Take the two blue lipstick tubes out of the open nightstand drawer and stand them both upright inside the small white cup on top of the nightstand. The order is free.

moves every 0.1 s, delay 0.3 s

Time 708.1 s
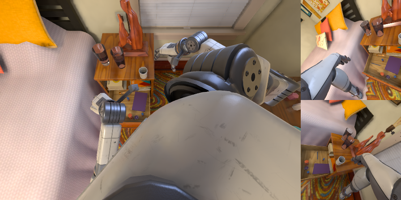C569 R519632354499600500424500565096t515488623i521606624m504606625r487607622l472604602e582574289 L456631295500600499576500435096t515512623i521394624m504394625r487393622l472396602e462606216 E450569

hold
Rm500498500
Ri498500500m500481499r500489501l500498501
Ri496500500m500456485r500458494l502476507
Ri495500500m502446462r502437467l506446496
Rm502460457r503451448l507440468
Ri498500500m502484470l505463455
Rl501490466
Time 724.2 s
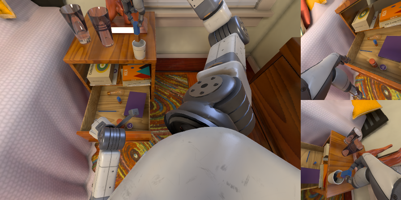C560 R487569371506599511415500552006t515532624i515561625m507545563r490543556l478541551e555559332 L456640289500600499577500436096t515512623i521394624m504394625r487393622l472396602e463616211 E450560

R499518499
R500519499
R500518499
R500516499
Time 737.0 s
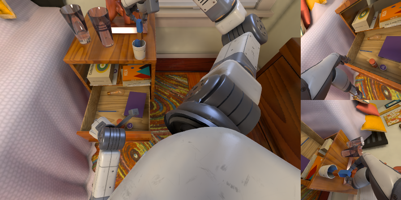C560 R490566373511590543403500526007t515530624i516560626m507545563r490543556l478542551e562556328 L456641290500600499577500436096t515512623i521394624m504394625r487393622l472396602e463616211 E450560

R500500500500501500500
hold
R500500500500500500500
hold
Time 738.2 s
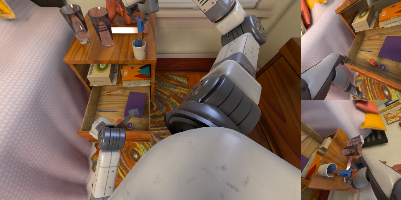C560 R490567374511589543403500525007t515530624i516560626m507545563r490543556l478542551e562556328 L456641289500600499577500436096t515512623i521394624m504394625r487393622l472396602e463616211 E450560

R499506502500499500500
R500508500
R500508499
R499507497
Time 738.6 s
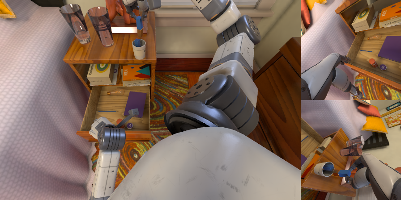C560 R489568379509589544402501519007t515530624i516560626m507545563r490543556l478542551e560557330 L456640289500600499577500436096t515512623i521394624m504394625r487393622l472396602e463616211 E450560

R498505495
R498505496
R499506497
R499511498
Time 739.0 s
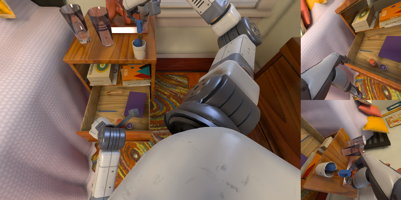C560 R489571378509589544402501519007t515530624i516560626m507545563r490543556l478542551e561558329 L456640290500600499577500436096t515512623i521394624m504394625r487393622l472396602e463616211 E450560

R500516499
R500520499
R500520499
R499519499
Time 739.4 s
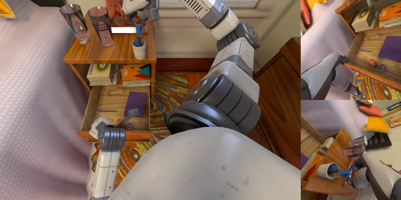C560 R488575376509589544402501519007t515530624i516560626m507545563r490543556l478542551e561563328 L456640290500600499577500436096t515512623i521394624m504394625r487393622l472396602e463616211 E450560

R500517500
R500514500
R500511500
R500506499
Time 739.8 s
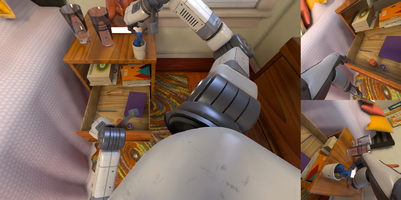C560 R488582376509589545402500519007t515530624i516560626m507545563r490543556l478542551e561568326 L456640290500600499577500436096t515512623i521394624m504394625r487393622l472396602e463616211 E450560

hold
hold
hold
hold
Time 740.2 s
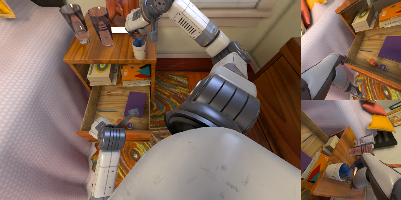C560 R488587376509589545402500519007t515530624i516560626m507545563r490543556l478542551e561571325 L456640290500600499577500436096t515512623i521394624m504394625r487393622l472396602e463616211 E450560

hold
hold
hold
Rt502510497i501492497
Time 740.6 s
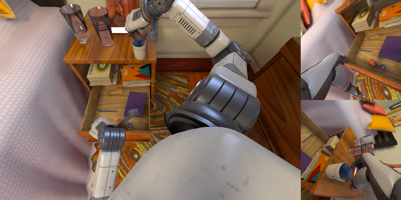C560 R488587376509589545402500519007t515530624i516560626m507545563r490543556l478542551e561571325 L456640290500600499577500436096t515512623i521394624m504394625r487393622l472396602e463616211 E450560

Rt500502499i500498499
Rt500498500i500501500
Rt500496500i500503500
Rt500494500i499508500m500500501r500499501l500500501
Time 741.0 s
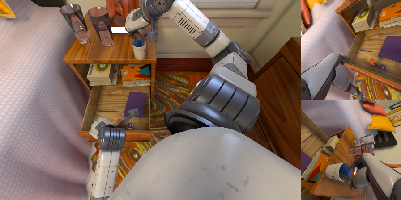C560 R488587376509589545402501519008t515530624i516560625m507545563r490543556l478542551e561571325 L456640290500600499577500436096t515512623i521394624m504394625r487393622l472396602e463616211 E450560

Ri499508500m500498504r500498504l500498504
Rt500499500i499507500m500499504r500499503l500499503
Ri500502500m499499507r500499506l501498505
R499498500i500499500m499500505l500500503
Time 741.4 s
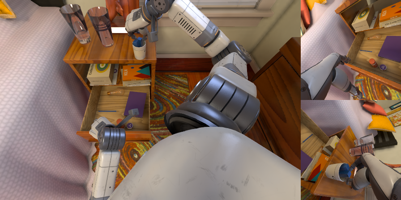C560 R488587376509589545402501519014t515526624i515564625m507545563r490543556l478542551e561571325 L456640290500600499577500436096t515512623i521394624m504394625r487393622l472396602e463616211 E450560

R499492500t500501500m500500503r500500504l500500503
R500483499t500491500i500508500m500500502r500500502l500500502
R501473496t500479500i500520500m500500502r500500502
R502469489t500479500i500521500m500500502
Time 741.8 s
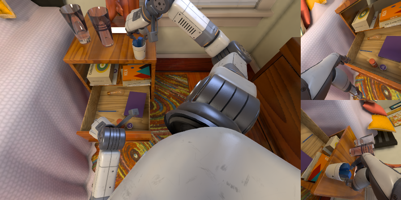C560 R488587376509589544402501519017t515525624i515570626m506543570r490541563l478540557e561570325 L456640290500600499577500436096t515512623i521394624m504394625r487393622l472396602e463616211 E450560

R507472477m500500503l501500501
R513477467r500499501
R515481464
R514484467
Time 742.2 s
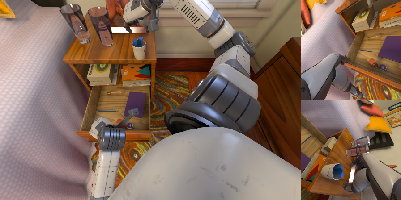C560 R488577374509589545402501519043t515508624i515587626m506543572r490541565l478540559e561565327 L456640290500600499577500436096t515512623i521394624m504394625r487393622l472396602e463616211 E450560

R510489475
R506494485
R503497493
hold
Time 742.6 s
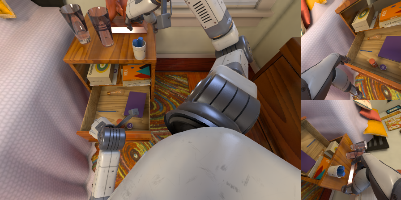C560 R494567358509589545402500519050t515502624i515592626m506543575r490540566l479540559e562569326 L456640290500600499577500436096t515512623i521394624m504394625r487393622l472396602e463616211 E450560

hold
hold
hold
hold
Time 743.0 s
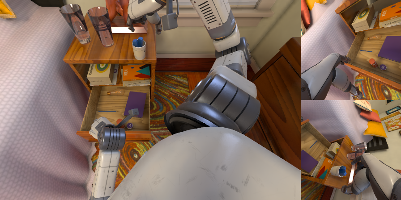C560 R496566355509589545402500519050t515502624i515592626m506543575r490540566l479540559e562569326 L456640290500600499577500436096t515512623i521394624m504394625r487393622l472396602e463616211 E450560

hold
hold
hold
hold
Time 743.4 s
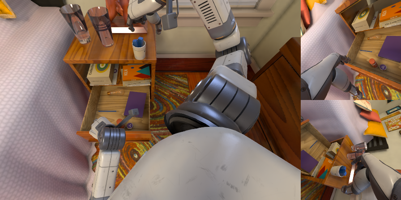C560 R496566355509589545402501519050t515502624i515592626m506543575r490540566l479540559e562568326 L456640290500600499577500436096t515512623i521394624m504394625r487393622l472396602e463616211 E450560

hold
R497504505500502500500t500505500i500498500
R493509510500505500500t500513500i500489500
R491511513500506500500t500513500
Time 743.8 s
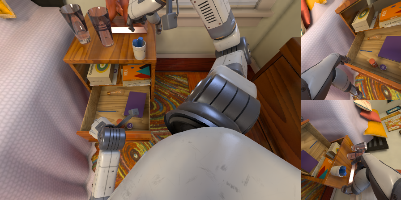C560 R496566355509589545402501519050t515502624i515592626m506543575r490540566l479540559e562568326 L456640290500600499577500436096t515512623i521394624m504394625r487393622l472396602e463616211 E450560

R490511514500506500500t500512500i500490500
R489512514500507500500t500510500i500489500
R489512514501507501500t500509500i500489500
R489512515501507501500t501502500i501495499m500500499
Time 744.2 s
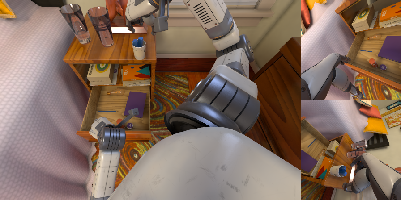C560 R493570359513589544403501526033t515514624i515582626m506543575r490540566l479540559e562565326 L456640289500600499577500436096t515512623i521394624m504394625r487393622l472396602e463616211 E450560

R489512515500507501500t500501500i500496500
R491510513500506500500t500501499i500495499e499481504
R492509512500505500500t501507498i501490498m500500498r500501498l500500498
R491510512500505501500t500502500i500498500m500500501r500501500l500499500
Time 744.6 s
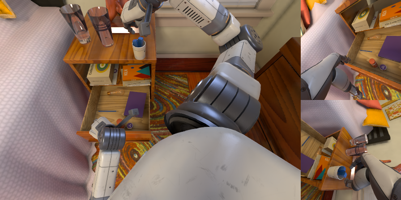C560 R489575365516589542406501535020t515523624i515571626m506543574r490540566l479540559e563560327 L456640290500600499577500436096t515512623i521394624m504394625r487393622l472396602e463616211 E450560

R491511511500505501500t500505499i500496499m500500499r500500499l500500499
R494508508500504500500t500498501i500502501m500500501r500500501l500500501
R497503504t500498501i500504501
Rr500500501
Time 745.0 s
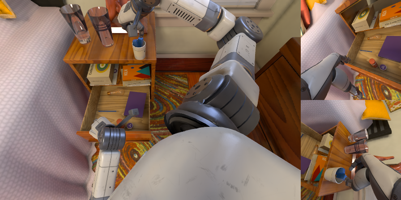C560 R485579371520589540410500543013t516526623i516565624m506543573r490541565l479539558e559559330 L456640290500600499577500436096t515512623i521394624m504394625r487393622l472396602e463616211 E450560

hold
hold
hold
hold
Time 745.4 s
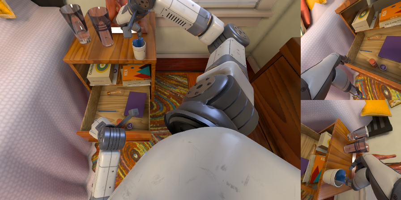C560 R484581373521589540411500546017t515524624i516569626m506543574r490540566l478539559e556562331 L456640290500600499577500436096t515512623i521394624m504394625r487393622l472396602e463616211 E450560

hold
hold
hold
hold
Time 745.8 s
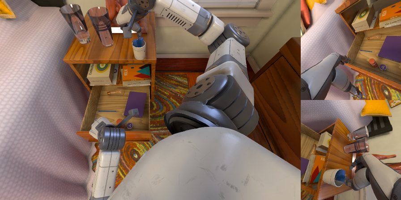C560 R484581373521589540411500546017t515524624i516569626m506543574r490540566l478539559e556562331 L456640290500600499577500436096t515512623i521394624m504394625r487393622l472396602e463616211 E450560

R500504500
R500508500
R500509500501501500500
R500510500
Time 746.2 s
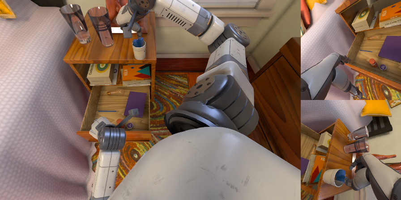C560 R484581373521589540411500546017t515524624i516569626m506543574r490540566l478539559e556562331 L456640290500600499577500436096t515512623i521394624m504394625r487393622l472396602e463616211 E450560

R499510501
R500508500
R501505499
R502501499
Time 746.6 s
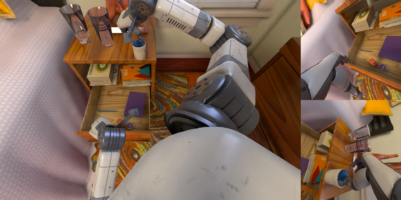C560 R484585373522589540412500547017t515524624i516569626m506543574r490540566l478539559e557562330 L456640290500600499577500436096t515512623i521394624m504394625r487393622l472396602e463616211 E450560

R502500498
R503500497
R504500496
R504500496
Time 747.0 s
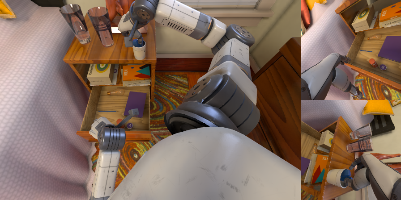C560 R484587373521589540412500547017t515524624i516569626m506543574r490540566l478539559e559562329 L456640290500600499577500436096t515512623i521394624m504394625r487393622l472396602e463616211 E450560

R504500497
R504500497
R504500497
R503500497e507479497
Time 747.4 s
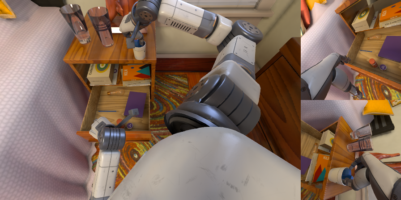C560 R486587371521589540412500547017t515524624i516569626m506543574r490540566l478539559e562557328 L456640290500600499577500436096t515512623i521394624m504394625r487393622l472396602e463616211 E450560

hold
hold
hold
hold
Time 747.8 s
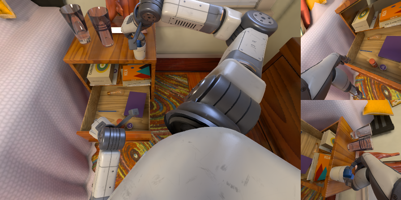C560 R487587370522589541412500547017t515524624i516569626m506543574r490540566l478539559e565550327 L456640290500600499577500436096t515512623i521394624m504394625r487393622l472396602e463615211 E450560

hold
hold
hold
hold
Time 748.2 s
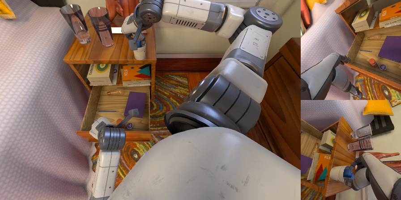C560 R487588370521589540412500547017t515524624i516569626m506543574r490540566l478539559e565551327 L456641290500600499577500436096t515512623i521394624m504394625r487393622l472396602e463616211 E450560

hold
hold
hold
hold
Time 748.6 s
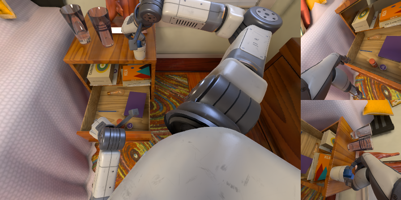C560 R487588370521589540412500547017t515524624i516569626m506543574r490540566l478539559e565551327 L456641289500600499577500436096t515512623i521394624m504394625r487393622l472396602e463616211 E450560

hold
hold
hold
hold
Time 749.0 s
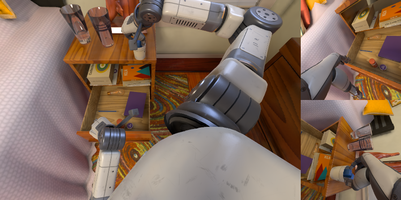C560 R487588370521589540412500547017t515524624i516569626m506543574r490540566l478539559e565551327 L456641290500600499577500436096t515512623i521394624m504394625r487393622l472396602e463616211 E450560

hold
hold
hold
hold
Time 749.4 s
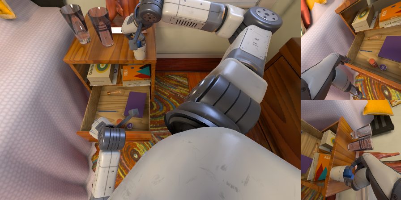C560 R487588370521589540412500547017t515524624i516569626m506543574r490540566l478539559e565551327 L456641290500600499577500436096t515512623i521394624m504394625r487393622l472396602e463616211 E450560

hold
hold
hold
hold
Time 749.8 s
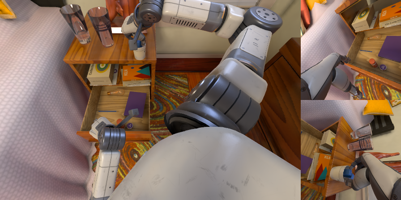C560 R487588370521589540412500547017t515524624i516569626m506543574r490540566l478539559e565551327 L456641290500600499577500436096t515512623i521394624m504394625r487393622l472396602e463616211 E450560

hold
hold
hold
hold
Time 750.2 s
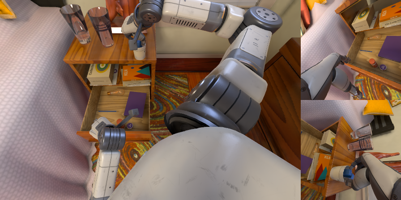C560 R487588370521589540412500547017t515524624i516569626m506543574r490540566l478539559e565551327 L456641290500600499577500436096t515512623i521394624m504394625r487393622l472396602e463616211 E450560

hold
hold
hold
hold
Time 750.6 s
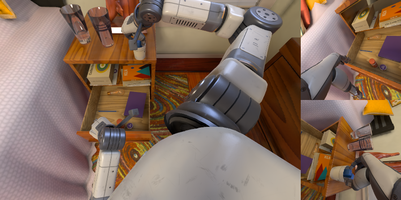C560 R487588370521589540412500547017t515524624i516569626m506543574r490540566l478539559e565551327 L456641290500600499577500436096t515512623i521394624m504394625r487393622l472396602e463616211 E450560

hold
hold
hold
hold
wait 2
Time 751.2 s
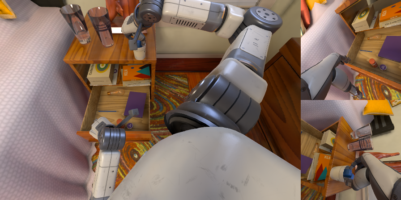C560 R487588370521589540412500547017t515524624i516569626m506543574r490540566l478539559e565551327 L456641290500600499577500436096t515512623i521394624m504394625r487393622l472396602e463616211 E450560

hold
hold
hold
hold
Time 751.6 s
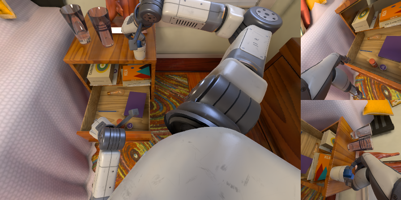C560 R487588370521589540412500547017t515524624i516569626m506543574r490540566l478539559e565551327 L456641290500600499577500436096t515512623i521394624m504394625r487393622l472396602e463616211 E450560

hold
hold
hold
hold
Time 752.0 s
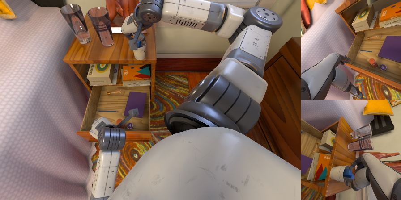C560 R487588370521589540412500547017t515524624i516569626m506543574r490540566l478539559e565551327 L456641290500600499577500436096t515512623i521394624m504394625r487393622l472396602e463616211 E450560

hold
hold
hold
hold
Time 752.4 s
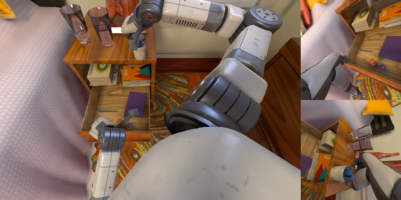C560 R487588370521589540412500547017t515524624i516569626m506543574r490540566l478539559e565551327 L456641290500600499577500436096t515512623i521394624m504394625r487393622l472396602e463616211 E450560

hold
hold
hold
hold
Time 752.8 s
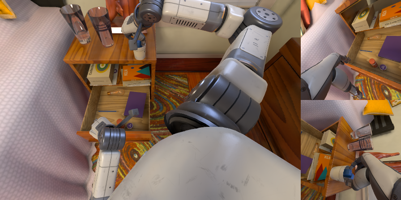C560 R487588370521589540412500547017t515524624i516569626m506543574r490540566l478539559e565551327 L456641290500600499577500436096t515512623i521394624m504394625r487393622l472396602e463616211 E450560

hold
hold
hold
hold
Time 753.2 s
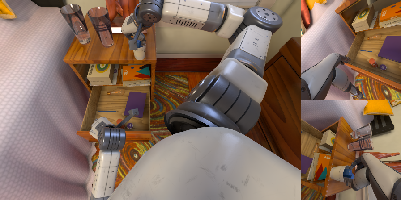C560 R487588370521589540412500547017t515524624i516569626m506543574r490540566l478539559e565551327 L456641290500600499577500436096t515512623i521394624m504394625r487393622l472396602e463616211 E450560

hold
hold
hold
hold
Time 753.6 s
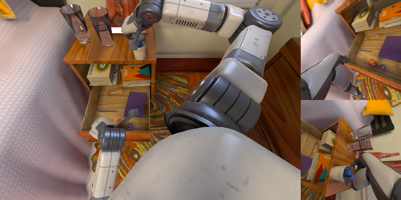C560 R487588370521589540412500547017t515524624i516569626m506543574r490540566l478539559e565551327 L456641290500600499577500436096t515512623i521394624m504394625r487393622l472396602e463616211 E450560

hold
R499499501
R498499501
R497499501
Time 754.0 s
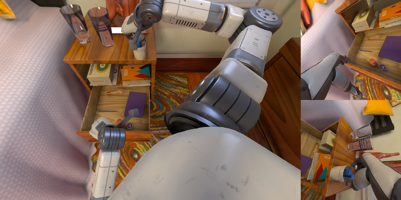C560 R487588370521589540412500547017t515524624i516569626m506543574r490540566l478539559e565551327 L456641290500600499577500436096t515512623i521394624m504394625r487393622l472396602e463616211 E450560

R498499501
R499500502
R499500501
hold
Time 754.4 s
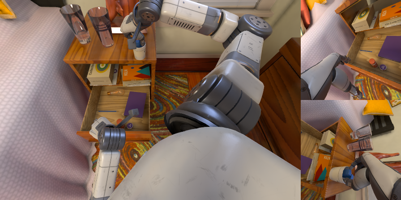C560 R486587370521589540412500547017t515524624i516569626m506543574r490540566l478539559e563555328 L456641290500600499577500436096t515512623i521394624m504394625r487393622l472396602e463616211 E450560

hold
hold
hold
hold
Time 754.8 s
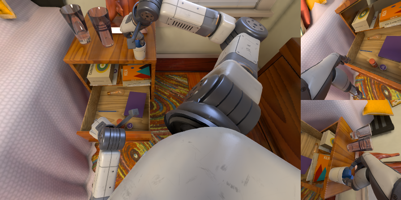C560 R486587371521589540412500547017t515524624i516569626m506543574r490540566l478539559e562557328 L456641290500600499577500436096t515512623i521394624m504394625r487393622l472396602e463616211 E450560

hold
hold
hold
hold
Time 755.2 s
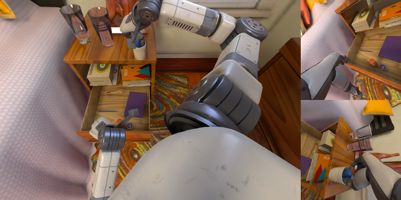C560 R486587371521589540412500547017t515524624i516569626m506543574r490540566l478539559e562557328 L456641290500600499577500436096t515512623i521394624m504394625r487393622l472396602e463616211 E450560

hold
hold
hold
hold
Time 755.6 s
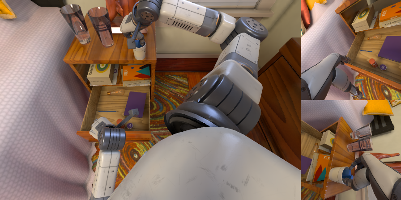C560 R486587371521589540412500547017t515524624i516569626m506543574r490540566l478539559e562557328 L456641290500600499577500436096t515512623i521394624m504394625r487393622l472396602e463616211 E450560

hold
hold
hold
hold
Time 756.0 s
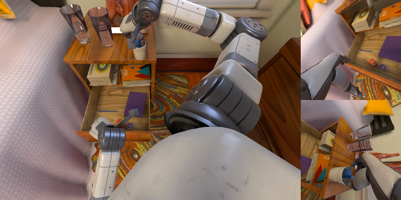C560 R486587371521589540412500547017t515524624i516569626m506543574r490540566l478539559e562557328 L456641290500600499577500436096t515512623i521394624m504394625r487393622l472396602e463616211 E450560

hold
hold
hold
hold
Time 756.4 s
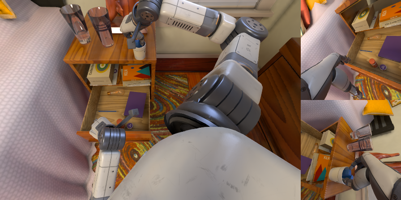C560 R486587371521589540412500547017t515524624i516569626m506543574r490540566l478539559e562557328 L456641290500600499577500436096t515512623i521394624m504394625r487393622l472396602e463616211 E450560

hold
hold
hold
hold
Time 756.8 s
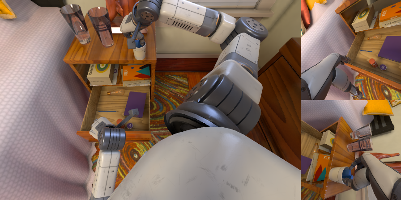C560 R486587371521589540412500547017t515524624i516569626m506543574r490540566l478539559e562557328 L456641290500600499577500436096t515512623i521394624m504394625r487393622l472396602e463616211 E450560

hold
hold
hold
hold
